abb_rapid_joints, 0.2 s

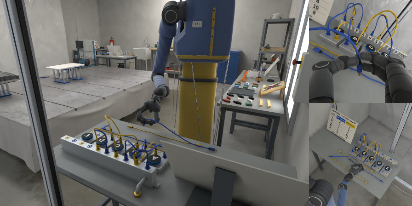R joints -24 14 -9 120 25 -32 75, 620 -334 112, 89 -21 -41, -7 -94 33, 2, tips 0 -15 158, 15 6 160, -15 13 160. Torso joints 925. Base. Camera 1641 -108 605, -93 -15 -34, -16 99 0
MoveAbsJ [-24.1,13.8,-9.1,120.5,24.8,-31.6,75.4], vmax, fine, tool0;
g_MoveTo 2.5;
Set_thumb [0.0,-15.4,158.3];
Set_index [15.2,5.8,159.7];
Set_middle [-15.2,13.4,159.6];
Set_torso [924.8];
Set_base [0.0,0.0,0.0];

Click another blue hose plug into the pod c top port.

MoveAbsJ [-22.1,11.0,-8.0,115.7,26.0,-22.8,81.1], vmax, fine, tool0;
g_MoveTo 0.0;
Set_thumb [0.0,-8.1,153.8];
Set_index [15.2,0.0,156.4];
Set_middle [-15.2,6.4,156.2];
